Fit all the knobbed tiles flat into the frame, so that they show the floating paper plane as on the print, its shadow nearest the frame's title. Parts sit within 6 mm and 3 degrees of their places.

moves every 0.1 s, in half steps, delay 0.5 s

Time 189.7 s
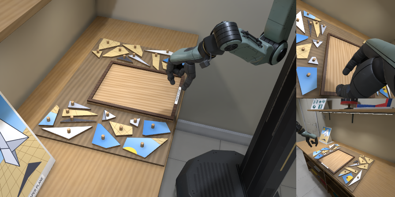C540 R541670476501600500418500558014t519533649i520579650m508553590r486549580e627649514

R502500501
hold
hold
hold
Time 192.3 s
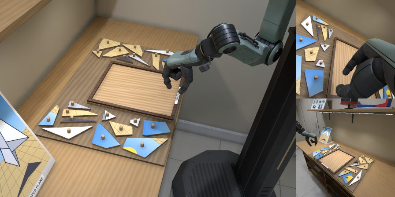C540 R538670474500600500416500554014t519533649i520579650m508553590r486549580e624649513

R419500578500488502500
R417500580500486502500
R417500580503486504500
R417500580503486504500
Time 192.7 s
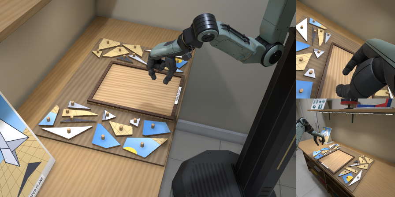C540 R522670490501600500411501545014t519533649i520579650m508553590r486549580e622649510

R417500578500486502500
R426500571500488502500
R439500558500490502500
R462500537502494502500
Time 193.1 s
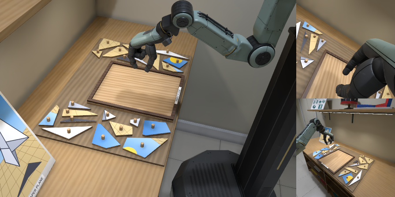C540 R504671507501600499406502535014t519533649i520579650m508553590r486549580e610648508

R484498515
hold
R500498500500500502500
hold
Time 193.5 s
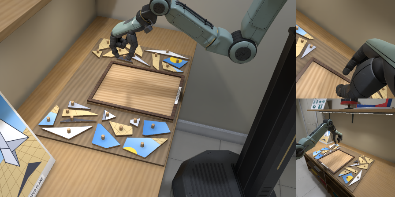C540 R487671523501600500403501526014t519533649i520579650m508553590r486549580e595646512

hold
hold
R507502525
R512504555
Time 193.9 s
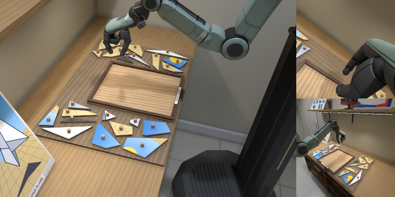C540 R484671527501600500403501524014t519533649i520579650m508553590r486549580e593645513

R517508582
R523510604
R525510611500498500500
R524510609
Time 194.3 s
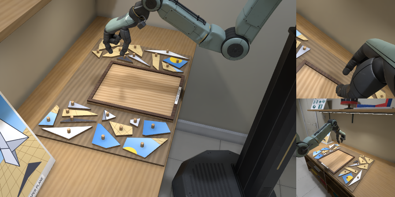C540 R484671527500600500403500524014t519533649i520579650m508553590r486549580e594645513

R524510609
R524510609
R524510609
R523510612
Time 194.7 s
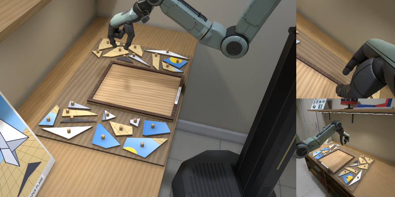C540 R488672544500600500403500524014t519533649i520579650m508553590r486549580e595645517

R523510612
R524508609
R524508609
R524510605
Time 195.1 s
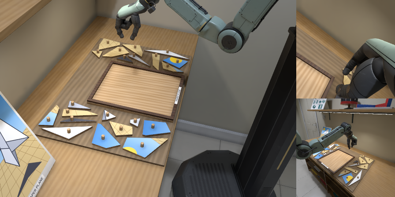C540 R494675572500600500403500523014t519533649i520579650m508553590r486549580e593644527

R520508588
R514504565
R508502533
hold
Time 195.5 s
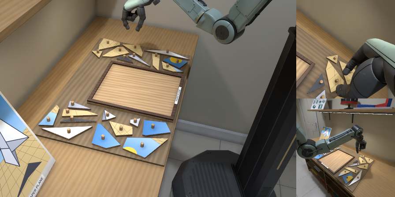C540 R499677597500600500403500523014t519533649i520579650m508553590r486549580e590640539

R500500498
R500500498500498500500
R500500500
hold
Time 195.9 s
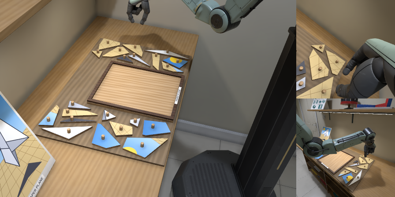C540 R503679615500600500403500523014t519533649i520579650m508553590r486549580e588636547

R504498501500498500500
R529494503500488500500
R558488506500474500500
R589482510500458500500
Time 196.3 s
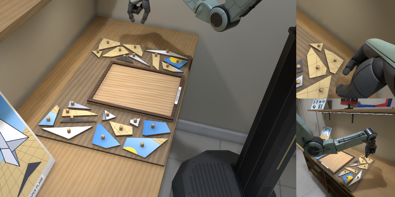C540 R504679615500600500402500522014t519533649i520579650m508553590r486549580e588636548

R611478516500448500500
R619476517498444500500
R617476515498444498500
R598480512500452498500
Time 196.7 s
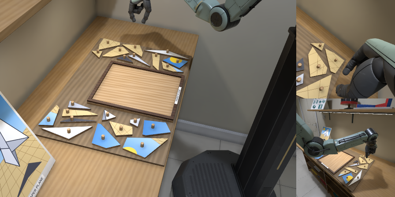C540 R508678615500600500401500515014t519533649i520579650m508553590r486549580e591636549

R571486509500464498500
R539492503497480496500
hold
R500500500
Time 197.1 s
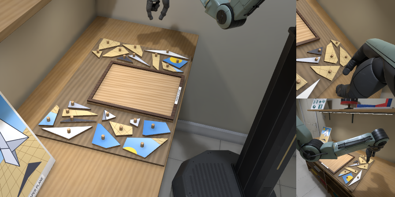C540 R532673618499600501403499476014t519533649i520579650m508553590r486549580e598635556

hold
R502504498
R507528482500496500500
R513556461500490500500
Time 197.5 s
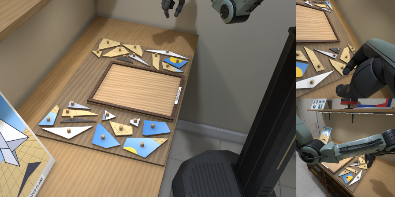C540 R545671620499600500411500455014t519533649i520579650m508553590r486549580e600633560

R520566433500480500500
R528566409500472500500
R532566398500470500500
R532566400500472500500
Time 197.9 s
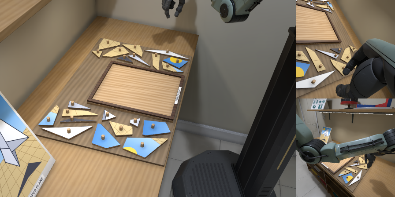C540 R545672619500600500411500455014t519533649i520579650m508553590r486549580e601634558

R528566418500476500500
R519564439500482498500
R509546470498490498500
R502524491
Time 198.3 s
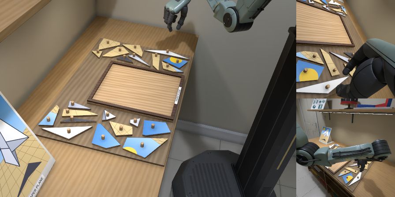C540 R550686603500600500420500440014t519533649i520579650m508553590r486549580e605641544

R500510502
hold
R500498500
hold
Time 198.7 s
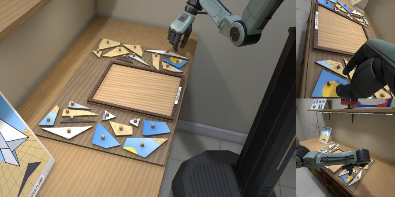C540 R556701586500600501431501428014t519533649i520579650m508553590r486549580e608645534

hold
hold
R498524500t500504500i500497500
R496548501t500506500i500495500
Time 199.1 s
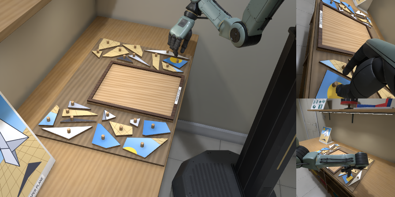C540 R556703586500600500431500428014t519533649i520579650m508553590r486549580e608645534

R496548501
R498534500t500505500i501495500
R500520500t500504500i501495500
R502508500t500504500i501495500
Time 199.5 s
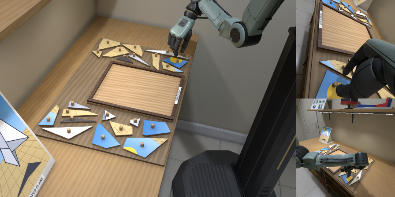C540 R556705586500600500431500428014t519533649i520579650m508553590r486549580e608645534

Rt500504500i500495500
Rt500504500i500495500
Rt500502499i500498499
Rt501504498i501495498m500499496r500500497
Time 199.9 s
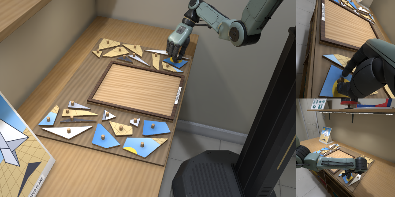C540 R555713586500600499431500428004t520540649i521573650m508553590r486549580e608645535

Rr500500496
Rt500507499i501494499
Rm500500496r500500497
Rm500500496r500500497
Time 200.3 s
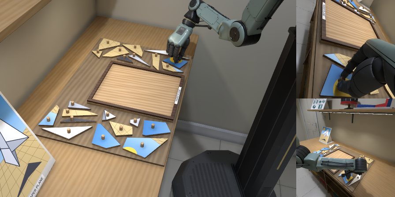C540 R555713586500600500431500428000t519542649i521570651m508553590r486549580e608645535

R500496500i501494498m500500496r500500497
R500480500
R497460496500502500500m500501498r500501498
R483450485500506500500
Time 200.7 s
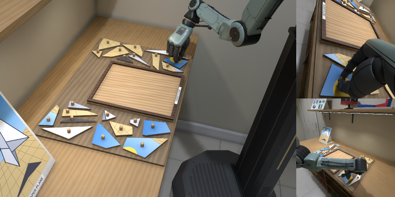C540 R555713586500600500431500428000t519542649i522569651m508552585r486549576e608645535

R466452468500514500500
R439462444500524500500
R417476424500534500500
R409488413500536502500
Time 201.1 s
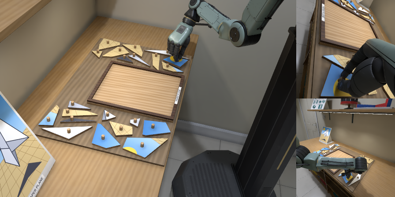C540 R555708586500600500430500428000t519542649i522569650m508552581r486549573e608645534

R409496413500536502500
R411500417498538502500
R412502419498538502500
R414502420501536504500
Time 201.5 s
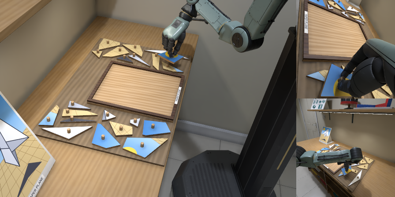C540 R542700575501600500419501442000t519543649i522569650m508553581r486550572e610647524

R414500420501534504500
R414500420501534504500
R414500422500534502500
R417500424498534502500
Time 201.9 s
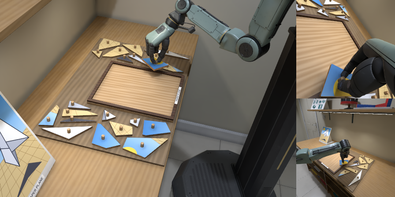C540 R525700558502600500407501464000t519543649i522569650m508553581r486550572e612648516

R414500422501534504500
R414500422501534504500
R414500422500534502500t502506498m500500499
R419500423500532502500
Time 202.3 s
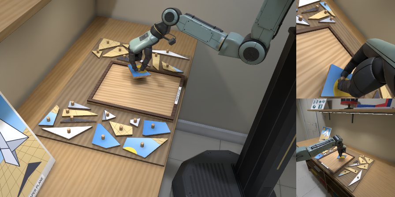C540 R503700539502600500400502493000t519543649i522569650m508553581r486550572e611648512

R431500435500526502500
R449498453500520502500
R473498476500512502500
hold
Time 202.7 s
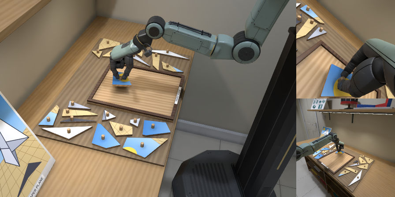C540 R485700521501600500402501519000t519543649i522569650m508553580r486550572e600647511

hold
hold
R498512502498498500500
R499524504498496500500
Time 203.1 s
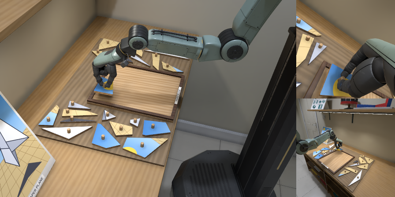C540 R473700511500600501406500534000t520543649i522569650m508553580r486550572e589644508

R501530504500496500500
R500532502
R500528500
R500524500
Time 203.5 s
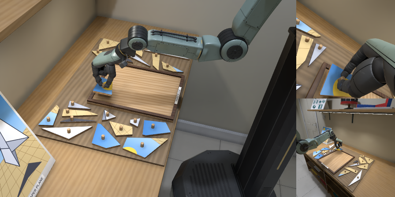C540 R473701511500600500406500534000t520542649i522569650m508553580r486550572e589644508

R496516499
R491506496
R493502495
R495502497
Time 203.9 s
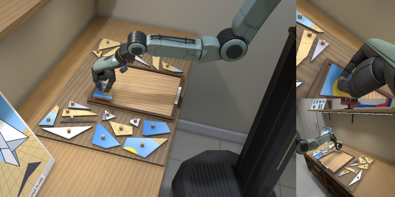C540 R473708512500600500405500532000t520542649i522569650m508553580r486550572e589644508

hold
R498502498
hold
hold
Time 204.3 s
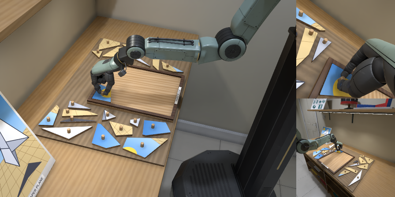C540 R472710511500600500405500532000t520542649i522569650m508553580r486550572e587644508

Rt500505499i500496499
R500500500t500502500i500499500
Rt500499500i500501500
R500500500
Rt500499500i500501500
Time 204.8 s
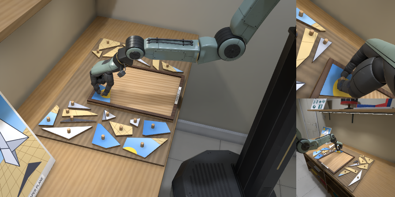C540 R471710511500600500405500532002t519541649i521570651m508553580r486550572e587643508

Rt500499500i500501500
Rt501497500i500503500
R500496500t500494500i499507500m500500502r500499502
R500482500t500492500i499509500r500499505
R502468498t500494500m500500503r500499506
R511464484500490500500m500500503r500500505
R524468463500478500500r500500503
R543480435500462500500m500500503r500500502
R557490414500448500500
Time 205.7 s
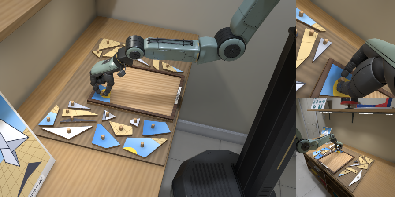C540 R471709511500600500405500532008t520537649i521575650m508553581r486549573e587643508

R566498405500442498500m500500503
R565500403500442498500m499500503
R565502403498442498500t500501500
R563502403498442498500m500500502
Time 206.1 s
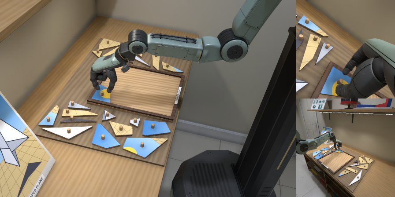C540 R475702505499600500402499521015t520532649i521580650m508553584r486549579e593645507

R563502403498440498500m500500502
R565502403498440498500
R565502403498442498500
R564504405498444498500
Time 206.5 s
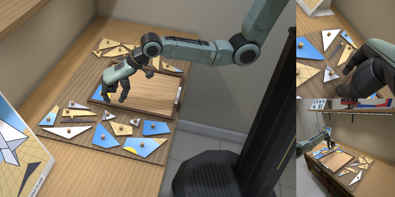C540 R489701484500600501403500477015t520532649i521580650m508553587r486548579e604648507

R553506421498452498500
R538508442498464498500
R520506468498480498500
hold
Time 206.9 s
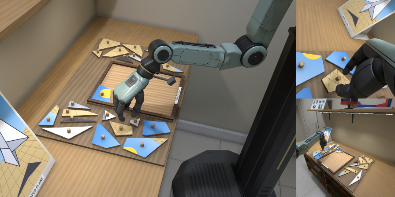C540 R503701462500600501422500437015t520533649i521580650m508553589r486548579e607648506

hold
hold
R498524500t500503500i500497500
R496546503t499506500i500494500
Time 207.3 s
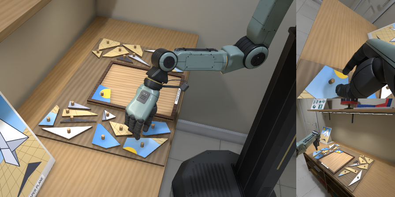C540 R514703446499600501447500416014t520533649i521580650m508553590r486548579e607648504

R496548503i500494500
R498536500t500506500i501493500
R500520500t500505500i501493500
R502508500t501505500i501493500
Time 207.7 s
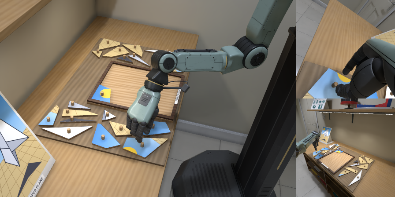C540 R514703446500600500447500415014t520533649i521580650m508553590r486548579e606648504

Rt500506500i500493500
Rt500503499i500497499
Rt501506498i501493498m500499497r500500498
Ri501494497m500500496r500500496
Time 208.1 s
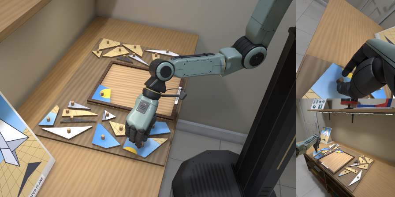C540 R513713446500600500447500415004t519540649i521573651m508553590r486548579e605648504

Rt501508498i502491498
Rm500500496r500500496
hold
Rm500500496r500501497
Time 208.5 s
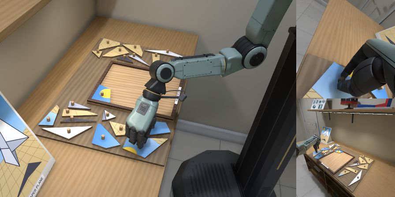C540 R513713446500600500447500415000t519542649i521570651m508553590r486548579e606648504

R500498500
R500480500m500500497r500501498
R499460504500502500500
R493450520500510500500
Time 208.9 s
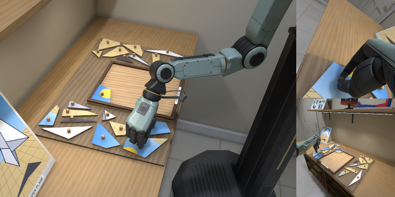C540 R513713446500600500447500415000t519542649i522569651m508553585r486549575e606648504

R486452543500520500500
R473462576500536500500
R466474602502548498500
R462488613502554498500
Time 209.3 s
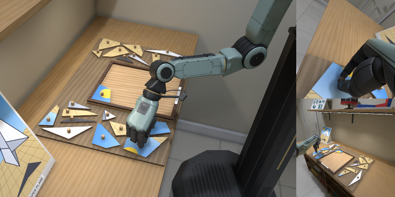C540 R513711446500600500447500415000t519542649i522569651m508553581r486550572e606648504

R460498615502556500500
R460500613502556502500
R460500613502556502500
R462500615502556500500
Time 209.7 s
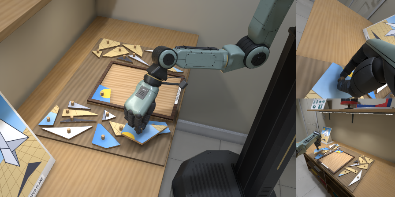C540 R510701456499600499434499425000t519542649i522569651m508553580r486550572e609648506

R461500611502554500500
R466500594502544502500
R476500567504534501500
R488502537
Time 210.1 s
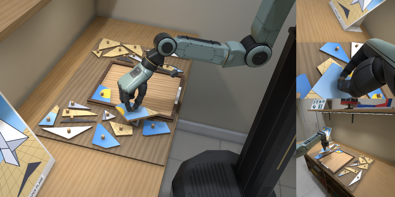C540 R501700484500600499407500464000t519542649i522569651m508553580r486550572e612648508

R496500511502506500500
hold
R500500498502500502500
hold
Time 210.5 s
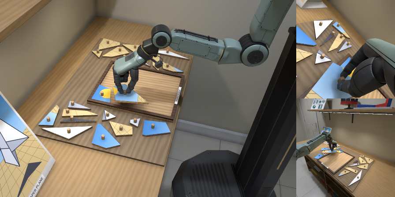C540 R493700507500600499400500499000t519542649i522569651m508553580r486550572e609648509

hold
R498510502500504500500
R497522505500508500500
R497530505500506500500
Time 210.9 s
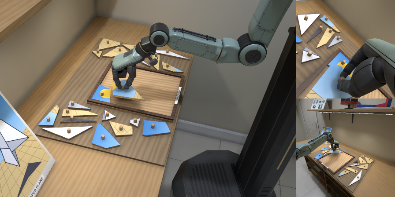C540 R492700510500600500400500505000t519542649i522569651m508553580r486550572e609648509

R498532500
R500530500
R500524500
R497516494
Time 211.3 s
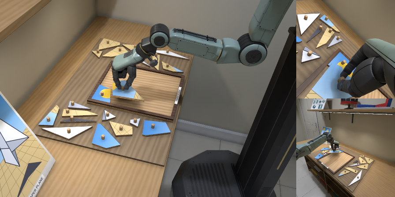C540 R492701510500600500400500507000t519542649i522569651m508553580r486550572e608648509

R492506489t502508498i500492497
R492502489
R495500495
R498502498
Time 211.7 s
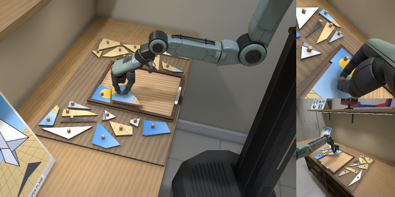C540 R492708510500600500400500509000t519542649i522569651m508553580r486550572e608648509

R500504500
hold
hold
Rt501504499i501496499
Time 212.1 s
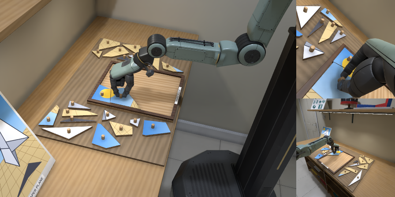C540 R490710508500600500400500509000t520542649i521568651m508553580r486550572e607648509

R500500500t500499500i500499500
Ri500501500
R500500500t500499500
Ri500501500
